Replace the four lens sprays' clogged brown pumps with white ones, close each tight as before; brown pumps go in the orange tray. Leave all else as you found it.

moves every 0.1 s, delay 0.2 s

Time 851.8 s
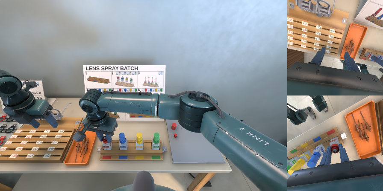C540 R463622319500600500408500538024e537561303 L409604324500600510600500502060e375567253 E500540

R500500500500544500500
R500501500500544499500e500503499
R500501500500545499500
R500500500500544499500
R500501500500544499500
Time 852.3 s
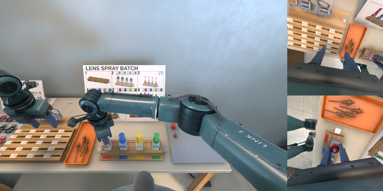C540 R463622319500600500476500597024e537563302 L409604324500600510600500502060e376567253 E500540

R500501500500544499500
R500501500500544500500e501504499
R500501500500544500500
R500501500499544499500
R500501500499545499500
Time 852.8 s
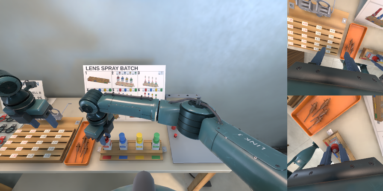C540 R463622319500600500556500583024e537566301 L409604324500600510600500502060e375567253 E500540

R500501500500545499500
R500501500500544499500
R500501500500544499500e500504498
R500501500500542500500
R500501500500531500500
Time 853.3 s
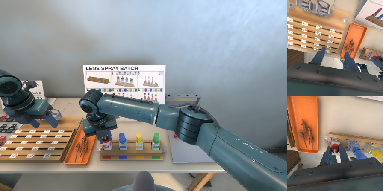C540 R463622319500600500598500520024e536570299 L409604324500600510600500502060e376567253 E500540

R500501500500519500500
R500501500500513500500
R500501500500512500500
R500501500500512500500
R500501500500512500500
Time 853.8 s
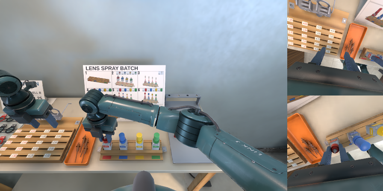C540 R463622319500600500597500478024e536572299 L409604324500600510600500502060e376567253 E500540

R500501500499513500500
R500501500499513500500
R500501500500512500500
R500501500500512500500
R500501500500513500500
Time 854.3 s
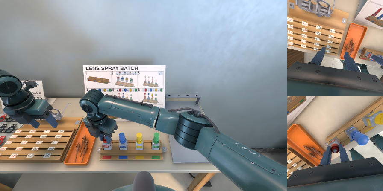C540 R463622319500600500590500457024e536573298 L409604324500600510600500502060e376567253 E500540

R500500500500500500500
hold
hold
hold
hold
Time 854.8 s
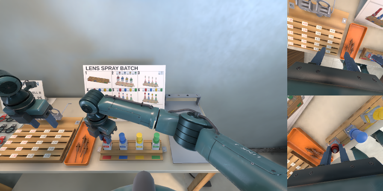C540 R463622319500600500588500453024e536574298 L409604324500600510600500502060e376567253 E500540

R500500500500501500500
R500500500500509500500
R500500500500515500500
R500500500500511500500
hold
R500500500500502500500
hold
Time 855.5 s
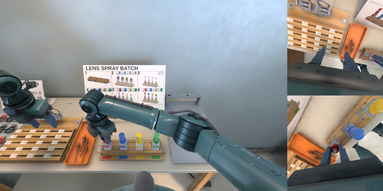C540 R463622319499600500581501441024e536574297 L409604324500600510600500502060e376566253 E500540

hold
R500500500500501500511
hold
hold
hold
R500499500
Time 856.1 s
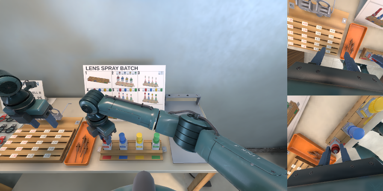C540 R463622319500600501580501440035e536575297 L409604324500600510600500502060e376567253 E500540

R500493500
R500484501
R500471501500498500500e501481509
R501460500500496500492e504467515
R507462501500494500500e511465516
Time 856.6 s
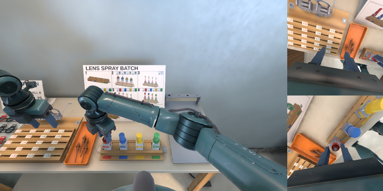C540 R463615319499600501581501441035e536570299 L409604324500600510600500502060e376567253 E500540

R517470503499493500500e518473514
R533482507499492500500
R547493510500491500500
R557499511500490500500
R561500512500489500500
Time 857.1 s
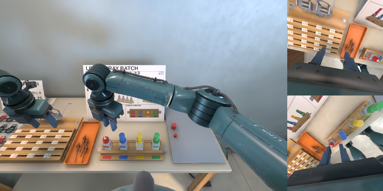C540 R477602322499600501588501452027e550560306 L409604324500600510600500502060e376567253 E500540

R563500513499489499500
R562500512499490499500e555496494
R562500512500490500500
R563501512500489500500
R561506512499488500500
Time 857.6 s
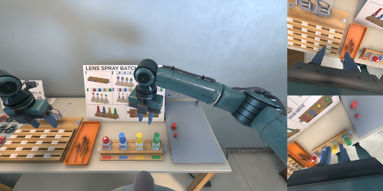C540 R511601329499600501596501471027e582560303 L409604324500600510600500502060e376566253 E500540

R557513512499486500500
R546526510500487499500
R533539506500490499500
R520546504500492499500
R508544502500493500500
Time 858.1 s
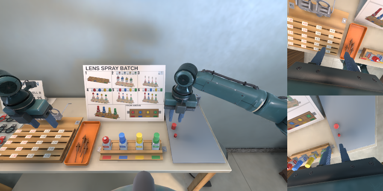C540 R538613335500600500600500494027e602564293 L409604324500600510600500502060e375566253 E500540

R502533501501495500500
R500520500
R500510500
R500503500500500500500
hold
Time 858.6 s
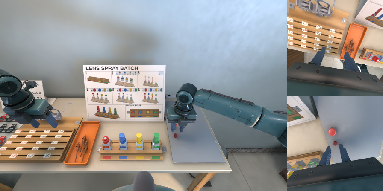C540 R541628336500600500600500502027e602570290 L409604324500600510600500502060e376566253 E500540

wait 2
R500504500
R500510499
R500517499
R500522499
R500519500
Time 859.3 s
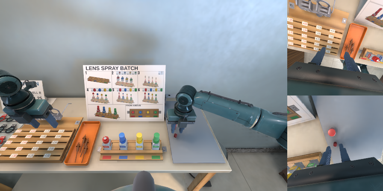C540 R541633335500600500600500502027e602571290 L409604324500600510600500502060e376567253 E500540

R500513500
R500506500
hold
hold
R500499500500500500480
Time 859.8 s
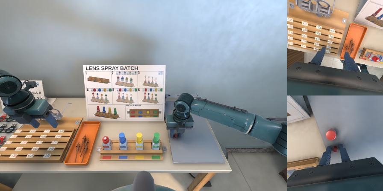C540 R541639335500600500600500502027e601574289 L409604324500600510600500502060e376567253 E500540

hold
hold
hold
hold
hold
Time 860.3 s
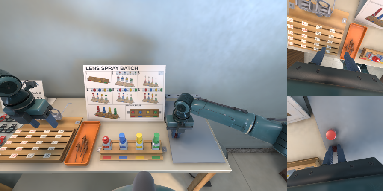C540 R541639335500600500600500502013e601574289 L409604324500600510600500502060e376567253 E500540

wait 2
R500494500
R500485500
R500471500
R500458500
R496448500
R490445498
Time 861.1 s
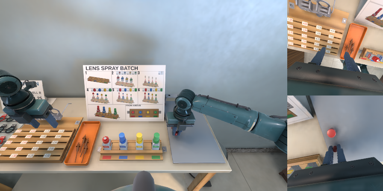C540 R541629335500600500600500502013e603570290 L409604324500600510600500502060e376566253 E500540

R479452496e488481515
R466464494e478484519
R453479491
R444491489
R440497488
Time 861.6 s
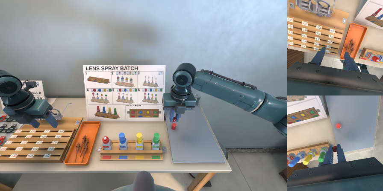C540 R529604333500600500600500501013e593561299 L409604324500600510600500502060e375567253 E500540

R439499488
R439500488
R438501488
R439500489
R440500489
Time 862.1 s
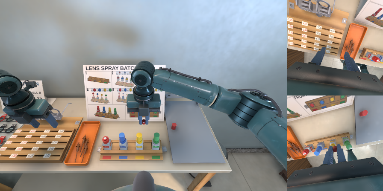C540 R492603325500600500600500501013e564562306 L409604324500600510600500502060e376567253 E500540

R445502489e449492496
R452505490
R467514494500500501500
R482523497
R493523499
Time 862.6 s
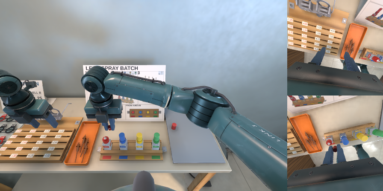C540 R465606320501600500600499501013e538560303 L409604324500600510600500502060e376567253 E500540

R498518500
R500509500
hold
hold
hold
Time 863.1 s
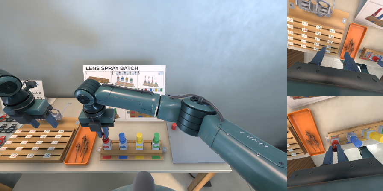C540 R463613319500600500600500502013e537564302 L409604324500600510600500502060e376566253 E500540

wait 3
R500502500
R500504500
R501506500
R501507500
hold
R500504500
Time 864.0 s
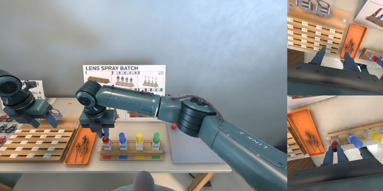C540 R463615319500600500600500502013e537565302 L409604324500600510600500502060e376566253 E500540

hold
hold
R500501500
R500498500
R500497500
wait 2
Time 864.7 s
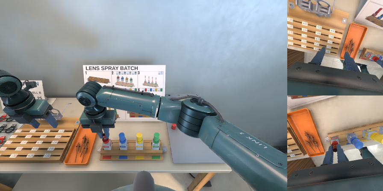C540 R463615319500600500600500502013e537564302 L409604324500600510600500502060e376566253 E500540

hold
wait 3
R500503500
R500506499
R500505499
hold
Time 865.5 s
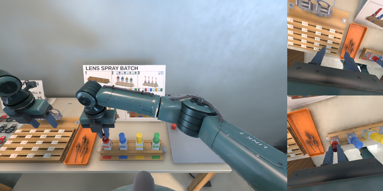C540 R463615319500600500600500502013e537565302 L409604324500600510600500502060e375567253 E500540

hold
R500500500
R500498500
R500497500
hold
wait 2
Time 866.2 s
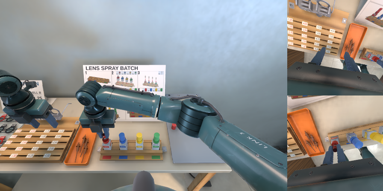C540 R463614319500600500600500502013e537565302 L409604324500600510600500502060e376567253 E500540

hold
hold
R500501500
R500503500
R500506500
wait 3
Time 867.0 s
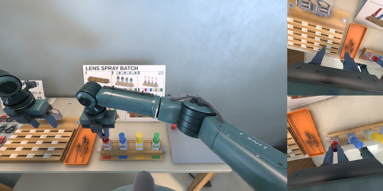C540 R463615319500600500600500502013e537565302 L409604324500600510600500502060e375567253 E500540

R500500500
R500498500
R500497499
R500498499
hold
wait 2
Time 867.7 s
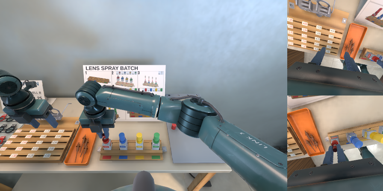C540 R463614319500600500600500502013e537565302 L409604324500600510600500502060e376567253 E500540

hold
R501501501
R501503501
R501506500
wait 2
R500504500
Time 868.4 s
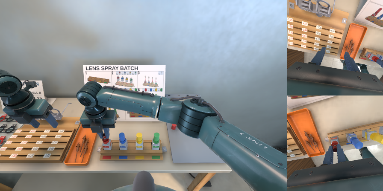C540 R463615320500600500600500502013e537565302 L409604324500600510600500502060e375567253 E500540

hold
hold
R500501500
R500498500
R500497500
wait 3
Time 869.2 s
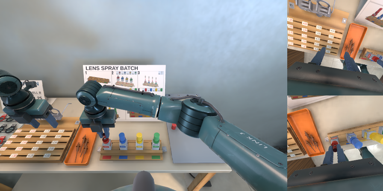C540 R463614319500600500600500502013e537565302 L409604324500600510600500502060e376567253 E500540

hold
R499500499
hold
R499503500
R500506500
R500505500
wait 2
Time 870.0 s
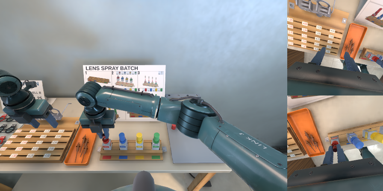C540 R463616319500600500600500502013e537565301 L409604324500600510600500502060e376566253 E500540

hold
R500502500
R500504500
R500505500
R500506500
R500506500
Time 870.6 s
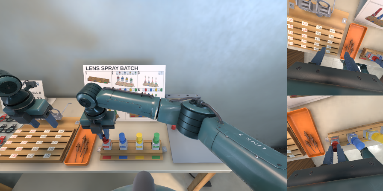C540 R462616319500600500600500502013e536566301 L409604324500600510600500502060e375567253 E500540

hold
hold
R500503500
R500501500500500500512
R500500500
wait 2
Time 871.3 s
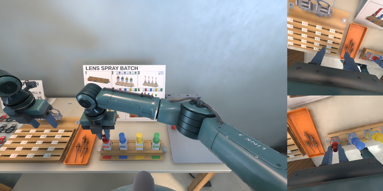C540 R463617319500600500600500502025e537566301 L409604324500600510600500502060e376566253 E500540

R500499500
R500493500
R501485501e500490504
R502475501e500484506
R505468502500500500511
R515472505
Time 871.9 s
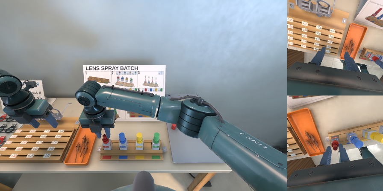C540 R463610319500600500600500501025e537562302 L409604324500600510600500502060e376566253 E500540

R527483510
R540491515
R550498518
R556500520
R558500521
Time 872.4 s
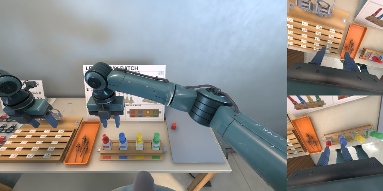C540 R477601325500600500600500502036e553560306 L409604324500600510600500502060e376566253 E500540

R558500521e548498498
R557501520e546496495
R558500521
R557501521
R556505520
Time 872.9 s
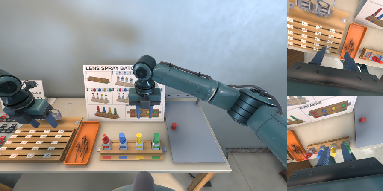C540 R513602338500600500600500501036e580560304 L409604324500600510600500502060e376566253 E500540

R553512519
R543525516
R531536512
R519543507e508512492
R509543503
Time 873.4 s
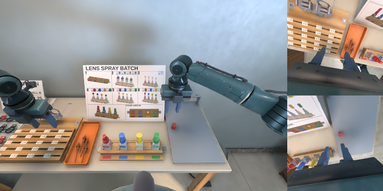C540 R538612347500600500600500502036e595563297 L409604324500600510600500502060e375566253 E500540

R502531501
R500519500
R500508500
hold
hold
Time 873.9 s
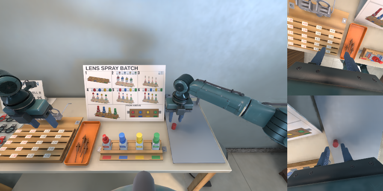C540 R541627348500600500600500502036e595568295 L409604324500600510600500502060e376566253 E500540

R500500500
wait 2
R501505499
R501510499
R501517500
R500522500
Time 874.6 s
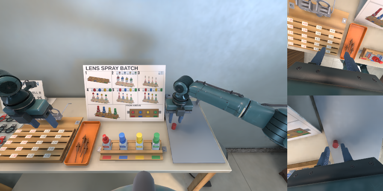C540 R541628348500600500600500502036e595569295 L409604324500600510600500502060e376567253 E500540

R500520499
R500513500
hold
hold
R500500500500500500477
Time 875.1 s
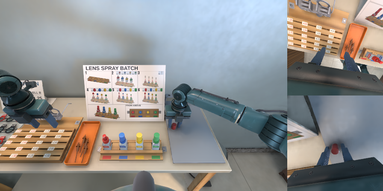C540 R541637348500600500600500502036e594573294 L409604324500600510600500502060e376566253 E500540

hold
hold
hold
hold
hold
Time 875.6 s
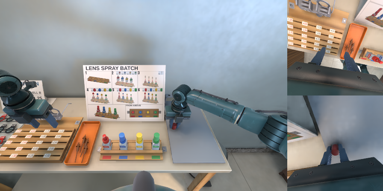C540 R541637348500600500600500502022e594573294 L409604324500600510600500502060e376566253 E500540

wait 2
R500493500
R500485500
R500472500
R500461500
R496450499e504478507
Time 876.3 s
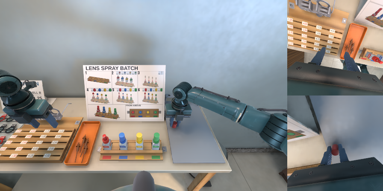C540 R541628348500600500600500502022e595570294 L409604324500600510600500502060e376566253 E500540

R490447496e500476509
R480453493
R468466489
R456480485
R447490482
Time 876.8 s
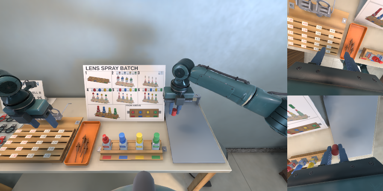C540 R530604344500600500600500501022e593560299 L409604324500600510600500502060e375566253 E500540

R444497480
R443500479
R443501480
R442501480e455499506
R443500480e453496504
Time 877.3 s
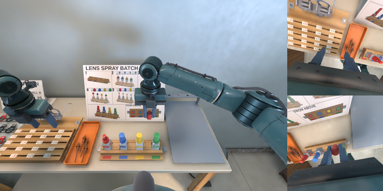C540 R498603332500600500600500501022e571561306 L409604324500600510600500502060e376567253 E500540

R443500480
R444500480
R448501482
R460507486
R472513490
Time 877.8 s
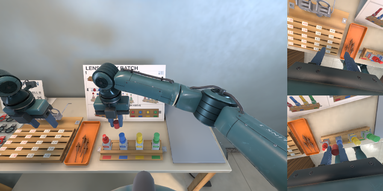C540 R471603322500600500600500501022e544560305 L409604324500600510600500502060e376566253 E500540

R486515495
R495514498
R499508500
hold
hold
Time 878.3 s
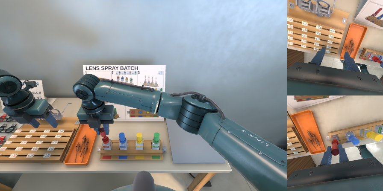C540 R463610320500600500600500502022e537562302 L409604324500600510600500502060e376566253 E500540

hold
R501500500
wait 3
R500502500
R500505500
R500507500
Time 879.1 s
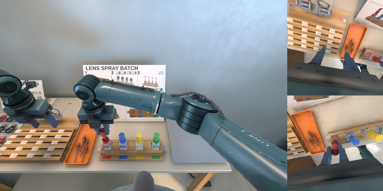C540 R463610320500600500600500502022e537563302 L409604324500600510600500502060e376566253 E500540

R500509500
R500510500
R500509500
R500509500
R500508500
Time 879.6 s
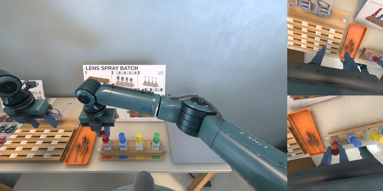C540 R463614320500600500600500502022e537565301 L409604324500600510600500502060e376566253 E500540

R500505500
hold
hold
hold
R500502500
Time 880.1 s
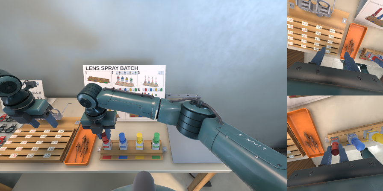C540 R463617320500600500600500502022e537566301 L409604324500600510600500502060e376566253 E500540

R500504500
R500505500
R500506500
hold
hold
R500503500
